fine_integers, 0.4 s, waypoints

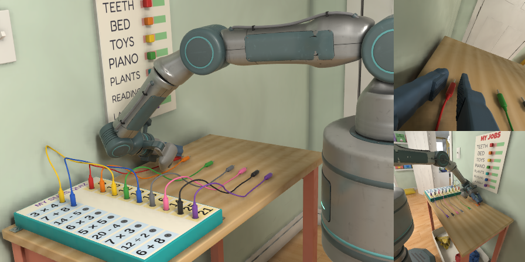R 598 -366 33, -44 -81 -39, -89 45 8, 21. Base. Camera 187 1064 535, 23 -93 -29, -97 -22 -5
59761,-36615,3287,11068,-17011,6310,2096,0,0,0

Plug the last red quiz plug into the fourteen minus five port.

59677,-36866,1814,11166,-16950,6393,2096,57,-30,0
